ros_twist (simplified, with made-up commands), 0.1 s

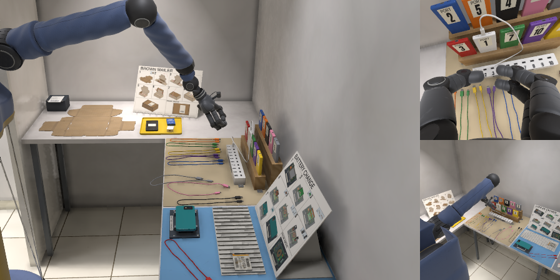R 330 -1117 195, 6 -62 -78, -98 13 -18, 21, tips 0 -22 159, 15 21 160, -15 21 160. Base. Camera -1654 -1014 1012, 91 -2 -42, -1 -100 3

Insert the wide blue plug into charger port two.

twist: {linear: {x: -0.029, y: 0.075, z: -0.075}, angular: {x: 1.03, y: -0.69, z: -1.64}}
gripper: {position: 0.021}
thumb: {thumb_x: 0.000, thumb_y: 0.000, thumb_z: 0.000}
index: {index_x: 0.000, index_y: 0.000, index_z: 0.000}
middle: {middle_x: 0.000, middle_y: 0.000, middle_z: 0.000}
cmd_vel: {linear: {x: 0.000, y: 0.000}, angular: {z: 0.00}}
